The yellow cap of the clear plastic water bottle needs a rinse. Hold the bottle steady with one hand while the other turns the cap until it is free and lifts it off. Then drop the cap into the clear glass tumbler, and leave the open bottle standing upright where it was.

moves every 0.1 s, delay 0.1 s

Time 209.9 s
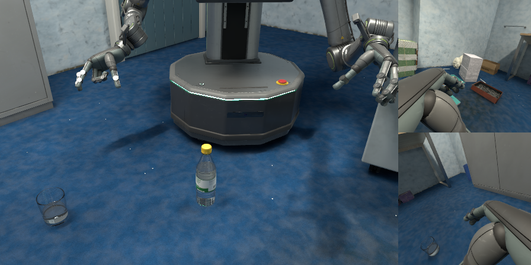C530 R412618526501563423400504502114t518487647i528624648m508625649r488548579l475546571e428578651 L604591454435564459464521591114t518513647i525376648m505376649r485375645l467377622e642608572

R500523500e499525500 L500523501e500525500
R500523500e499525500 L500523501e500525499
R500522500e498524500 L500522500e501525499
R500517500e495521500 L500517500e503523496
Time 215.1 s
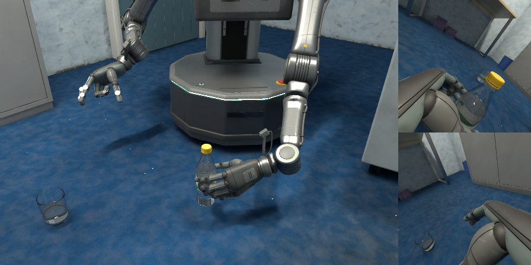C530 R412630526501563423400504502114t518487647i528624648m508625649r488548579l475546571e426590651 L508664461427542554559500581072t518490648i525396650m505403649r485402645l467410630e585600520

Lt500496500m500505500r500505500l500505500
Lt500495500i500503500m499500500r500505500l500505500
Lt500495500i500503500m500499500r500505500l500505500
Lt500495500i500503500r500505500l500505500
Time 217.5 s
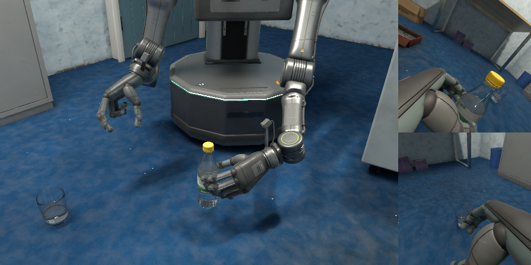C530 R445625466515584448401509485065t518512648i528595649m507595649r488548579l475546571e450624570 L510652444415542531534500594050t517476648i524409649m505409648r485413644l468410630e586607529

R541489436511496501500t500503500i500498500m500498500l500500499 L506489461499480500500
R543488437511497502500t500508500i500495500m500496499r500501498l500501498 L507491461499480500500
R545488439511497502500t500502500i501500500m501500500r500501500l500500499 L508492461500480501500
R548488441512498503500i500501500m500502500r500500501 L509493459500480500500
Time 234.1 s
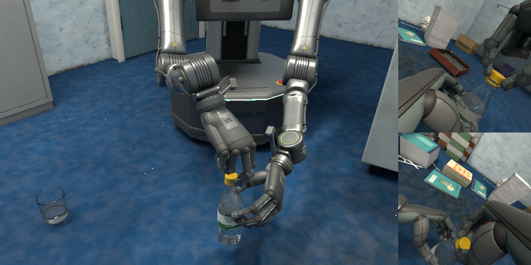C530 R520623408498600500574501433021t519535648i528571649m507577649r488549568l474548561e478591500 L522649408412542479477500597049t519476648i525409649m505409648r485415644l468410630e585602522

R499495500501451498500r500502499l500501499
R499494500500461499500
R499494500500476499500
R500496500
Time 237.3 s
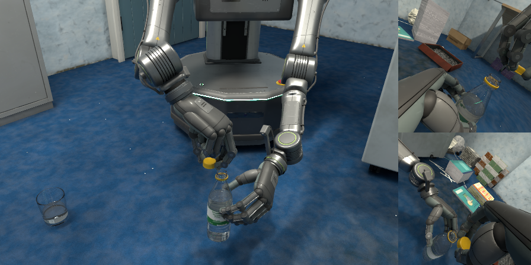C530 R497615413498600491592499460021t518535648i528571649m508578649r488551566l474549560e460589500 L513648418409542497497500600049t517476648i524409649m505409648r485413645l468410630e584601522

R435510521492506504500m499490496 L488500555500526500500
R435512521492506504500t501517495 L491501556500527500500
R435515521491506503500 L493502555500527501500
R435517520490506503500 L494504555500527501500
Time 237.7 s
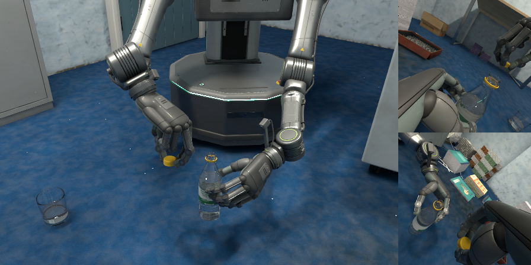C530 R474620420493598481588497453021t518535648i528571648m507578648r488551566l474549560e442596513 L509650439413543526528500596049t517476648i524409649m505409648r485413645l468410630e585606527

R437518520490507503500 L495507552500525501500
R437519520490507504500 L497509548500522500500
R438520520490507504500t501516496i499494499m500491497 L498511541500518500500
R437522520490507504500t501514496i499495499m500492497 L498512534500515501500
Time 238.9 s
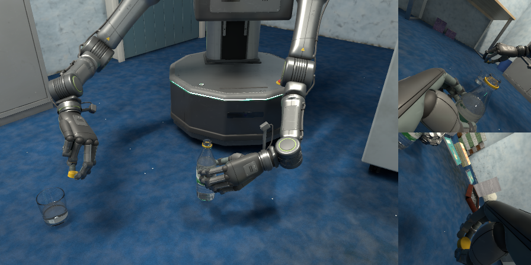C530 R410646438475584453576487436021t518535648i528571649m508578649r488551566l474549560e403597561 L508658461427542553559501581049t517476648i524409649m505409648r485414645l468410630e585605526

R451534516493505503500t501517495i498493498m499490496
R459532513494504503500t501515496i499494498m500491497
R470526509495503502500t500513496i499495498m500492497
R479520507497502502500t501515496i499494498m500491497
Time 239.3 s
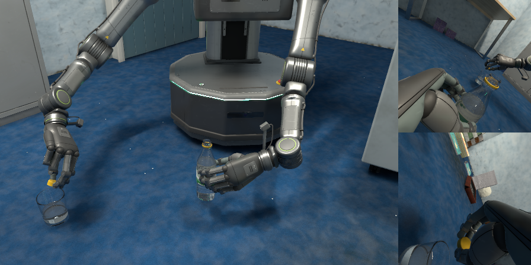C530 R394658443470580448573484434021t518536648i528571649m508578649r488551566l474549560e402598566 L508658461427542553559501581049t517476648i524409649m505409648r485414645l468410630e585605526

R488511504498502501500t500512497i499496499m500493498
Rm500493497
hold
hold
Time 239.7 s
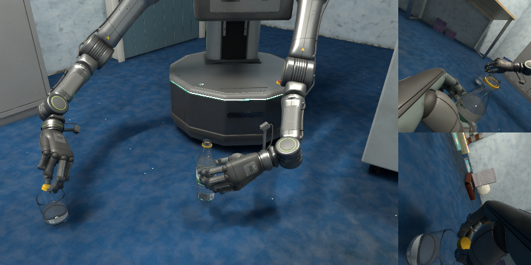C530 R391661444468579447572484433021t518535648i528571649m508578649r488551566l474549560e403598566 L508658461427542553559501581049t517476648i524409649m505409648r485414645l468410630e585605526

hold
Lt504470492i500518497r500505499
R501498500
R502498499
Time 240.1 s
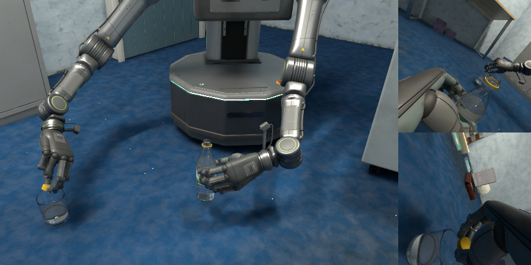C530 R391661444468579447572484433021t518535648i528571649m508578648r488551566l474549560e403598566 L508658461427542553559501581049t518476648i524409649m505409648r485414644l468410630e585605526

hold
hold
Lr500503499
hold
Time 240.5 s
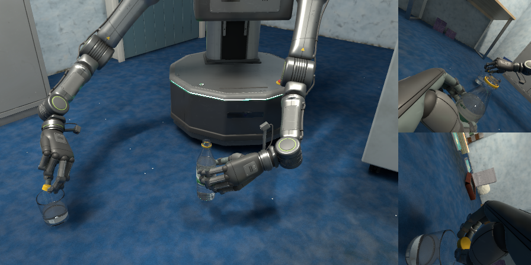C530 R391661443468579447572484433021t518535648i528571649m508578648r488551566l474549560e403598566 L508658461427542553559501581049t518476648i524409649m505409648r485414644l468410630e585605526

hold
R499500504t500506498i500498499m500496499
R499502507t500499500i500499500m500499500
R499503507i500501500m500501500
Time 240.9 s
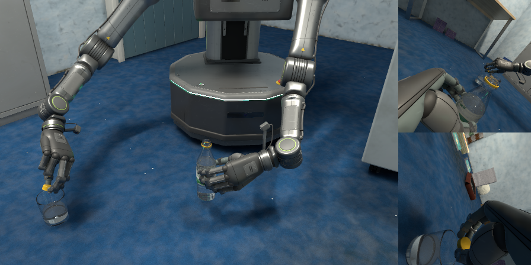C530 R391661444468579447572484433023t518534648i528571649m508578649r488551566l474549560e403598567 L508658461427542553559501581049t518476648i524409649m505409648r485414644l468410630e585605526

hold
Rt500500499i500502500m500501500
Rt500499500i500502500m500501500 L500498500
Rt500495500i500506500m500505500r500500501l500500501 L500501500
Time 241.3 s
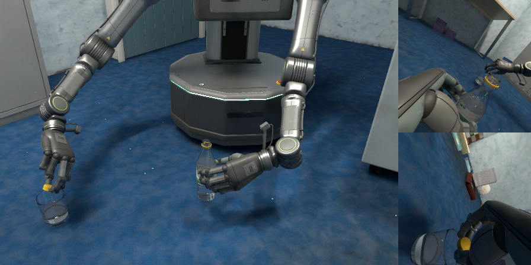C530 R391662445468579447572484433027t518533648i528574649m508580649r488551566l474549560e403599568 L508658461427542553559501581049t518476648i524409649m505409648r485414644l468410630e585605526

R500496500t500492500i500512500m500509500r500499502l500499502 L500505500
R501488501t500490500i500514500m500511500r500498507l501498506 L500508501
R502476503t500490500i500514500m500512500r500498505l501498504 L501509501
R505463509t500490500i500512500m500511500r501497505l501497504 L501507500
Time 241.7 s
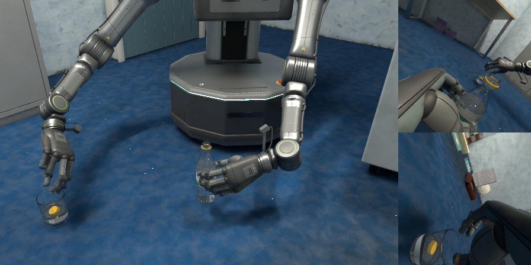C530 R391658446468579447572484433052t518522648i528590649m508593649r488549572l474547565e402597569 L508662461427542553559501581049t518476648i524409649m505409648r485414644l468410630e585603524

R509454515t500489500i500511500m500511500r501498504l501498504 L501505500
R512451520i500508500 L500503500
R515452524m500503500 L500503500t502470492r501504500
R515458524r499500502l500501501
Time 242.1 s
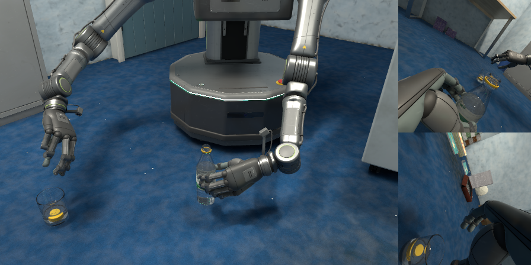C530 R395643452468579447572484433070t517513648i528599649m508602649r489547576l475545569e393590578 L508663461427542553559501581049t518476648i524409649m505409648r485414644l468410630e585601521

R514465523m500498500l500501501
R511473519r500501502l500501501
R509480514l500501501 Lr500503499
R506488508r500501501
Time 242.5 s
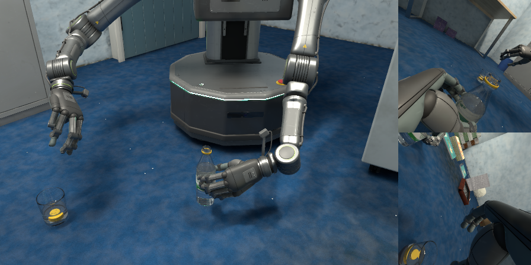C530 R399633459468579447572484433070t518512648i528599649m508600649r489548578l474546570e387582586 L508664461427542553559501581049t517476648i524409649m505409648r485414645l468410630e585601521

hold
hold
Lr501505499
hold
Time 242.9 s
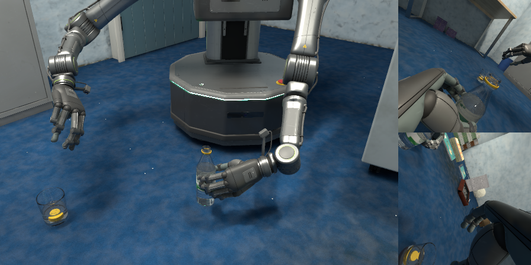C530 R399632460468579447572484433070t518512648i528599649m508600649r488548578l474547571e387581587 L508664461427542553559501581049t517476648i524409649m505409648r485414644l468410630e585601521

hold
hold
R500498501
hold
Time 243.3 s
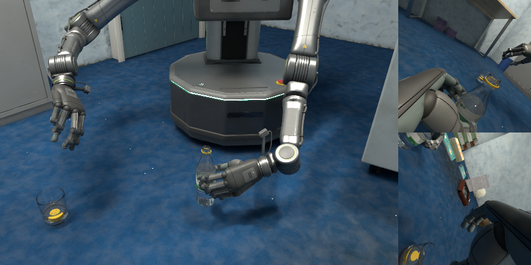C530 R399632460468579447572484433070t518512648i528599649m508600649r488548578l474547571e387581587 L508664461427542553559501581049t517476648i524409649m505409648r485414644l468410630e585601521

R499498501
hold
hold
hold
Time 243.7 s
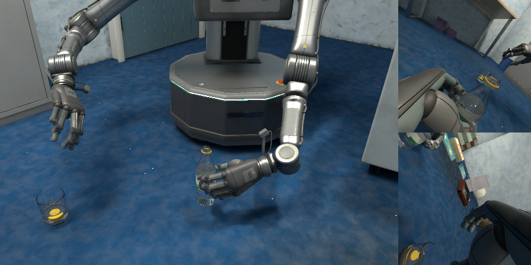C530 R399632460468579447572484433070t518512648i528599649m508600649r488548578l474547571e387581587 L508664461427542553559501581049t517476648i524409649m505409648r485414644l468410630e585601521

L501499501
L501500501
hold
L501500500
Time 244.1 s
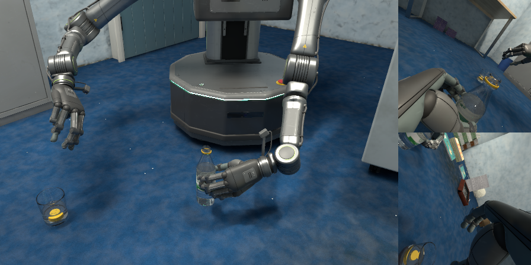C530 R399632460468579447572484433070t518512648i528599649m508600649r488548578l474547571e387581587 L508664461427542553559501581049t518476648i524409649m505409648r485414644l468410630e585600520

hold
Li500518496r500503499
hold
hold
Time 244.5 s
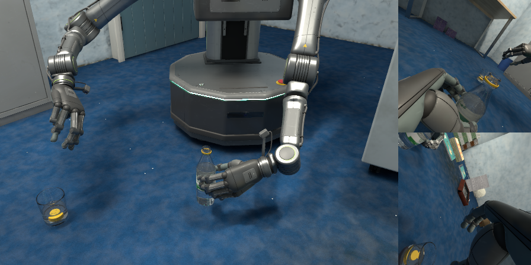C530 R399632460468579447572484433070t518512648i528599649m508600649r488548578l474547571e387581587 L508664461426542553559501581049t519476648i525409649m505409648r485414644l468410630e585600520

L500498500
hold
hold
hold
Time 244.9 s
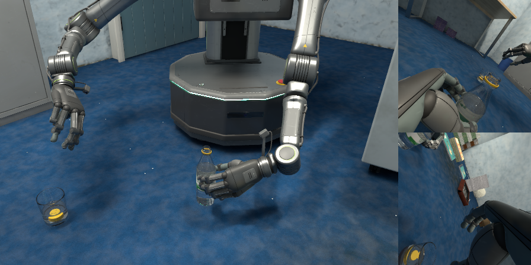C530 R399632460468579447572484433070t518512648i528599649m508600649r488548578l474547571e387581587 L508664461427542553559501581049t519476648i525409649m505409648r485414644l468410630e585600520

hold
hold
hold
hold
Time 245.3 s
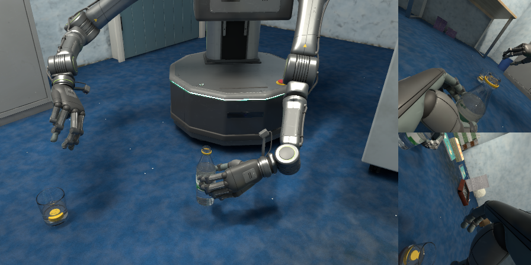C530 R399632460468579447572484433070t518512648i528599649m508600649r488548578l474547571e387581587 L508664461427542553559501581049t519476648i525409649m505409648r485414644l468410630e585600520

L500500501t500479495i500513498m500506499
Lt500494499i500504500m500502500r500501500
L501501501500499500500t500501500i500499500m500499500r500499500
Ll500499500
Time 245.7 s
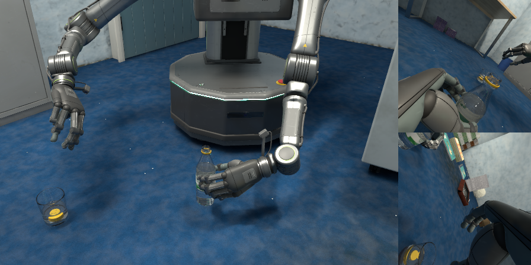C530 R399632460468579447572484433070t518512648i528599649m508600649r488548578l474547571e387581587 L508664461426542553559501581052t519479648i525408649m505409648r485414644l468410630e585600520

L501500501t499499500i500499500m500499500r500498500l500498500
L500499501500499500500t499499500m500499500
Lt499501500i500497500m500497500r500496500l500496500
L501499500t499506499i500494499m500492500r500491500l500491500
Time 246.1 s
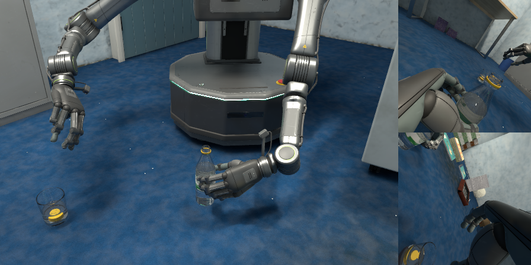C530 R399632460468579447572484433070t518512648i528599649m508600649r488548578l474547571e387581587 L508665461426542552558501582057t519481648i525406649m505406648r485412644l468408630e585601522

L505495496t498511499i499489499m500489500r500488500l500489500
L511491492500501500500t499513500i500489500m500488501r500487500l500491500
L520485486t499511500i500489500m500489500r500488500l500490499
L527480481500501500500t500510500i500491500m500489500r500488500l500490498
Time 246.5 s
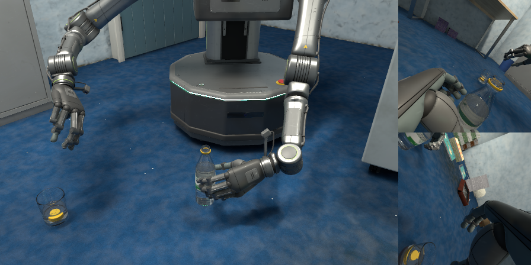C530 R399632460468579447572484433070t518512648i528599649m508600649r488548578l474547571e387581587 L511662458426542553558500581083t518494648i525393649m505393649r485396644l467395630e587601520

L533475476t500508500i500493500m500491500r500490500l500491497
L537471474m500495500
L538467473t500502500i500499500m500499500
L537466474i500501500m500502500
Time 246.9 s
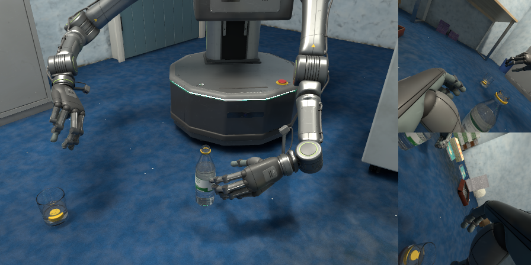C530 R399632460468579447572484433070t518512648i528599649m508600649r488548578l474547571e387581587 L524653449426543553558500581098t518502648i525386649m505385649r485387644l468388628e595599516

L532469478l499498499
L525474483i500501500m500502500
L515483490
hold
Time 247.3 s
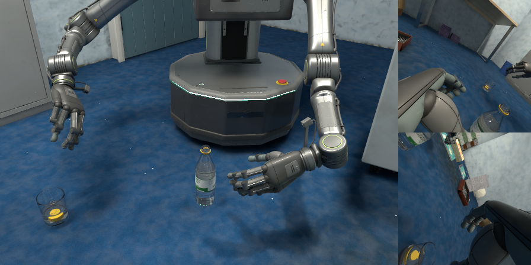C530 R399632460468579447572484433070t518512648i528599649m508600649r488548578l474547571e387581587 L533644443426543553558501581096t518501648i525387649m505387649r485387644l468389628e601597513

L502498499
L501499500
hold
hold
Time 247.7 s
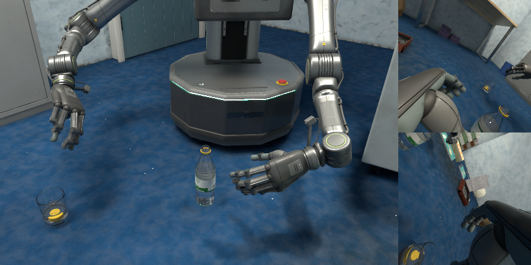C530 R399632460468579447572484433070t518512648i528599649m508600649r488548578l474547571e387581587 L534643442426542553559501581096t518501648i525387649m505387649r485387644l468389628e602596512

hold
hold
L500500501
hold
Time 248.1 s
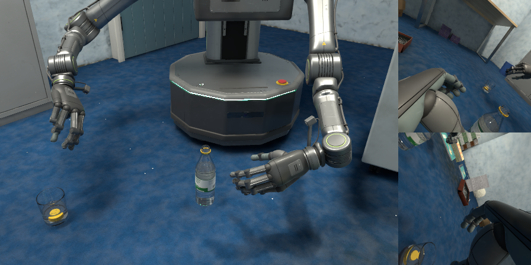C530 R399632460468579447572484433070t518512648i528599649m508600649r488548578l474547571e387581587 L534643442426542553558500581096t518501648i525387649m505387649r485387644l468389628e602596512

hold
hold
hold
hold
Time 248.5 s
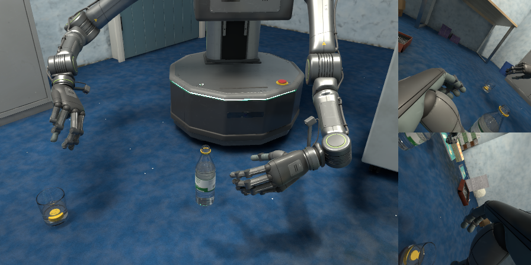C530 R399632460468579447572484433070t518512648i528599649m508600649r488548578l474547571e387581587 L534644442426542553558500581096t518501648i525387649m505387649r485387644l468389628e601596512

hold
hold
hold
hold
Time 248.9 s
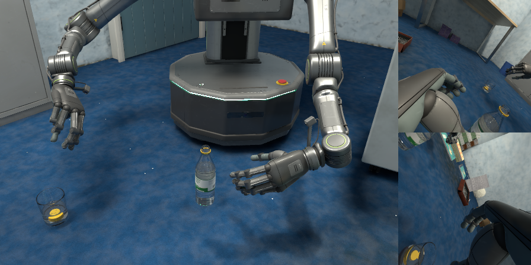C530 R399632460468579447572484433070t518512648i528599649m508600649r488548578l474547571e387581587 L534644442426542553558500581096t518501648i525387649m505387649r485387644l468389628e601596512

hold
hold
hold
hold
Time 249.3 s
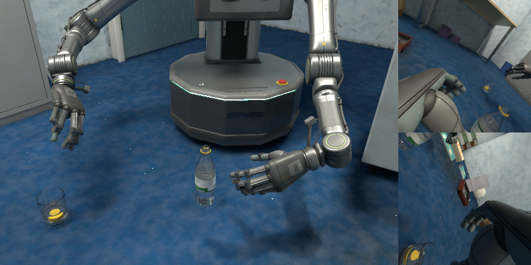C530 R399632460468579447572484433070t518512648i528599649m508600649r488548578l474547571e387581587 L534644442426542553559500581096t518501648i525387649m505387649r485387644l468389628e601596512

hold
hold
hold
hold
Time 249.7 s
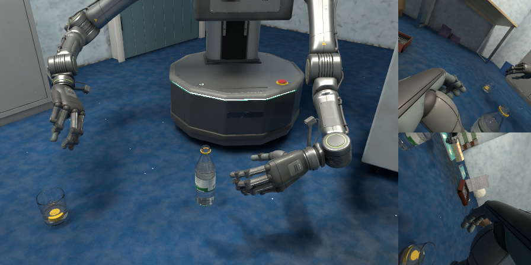C530 R399632460468579447572484433070t518512648i528599649m508600649r488548578l474547571e387581587 L534644442426542553559500581096t518501648i525387649m505387649r485387644l468389628e601596512

done
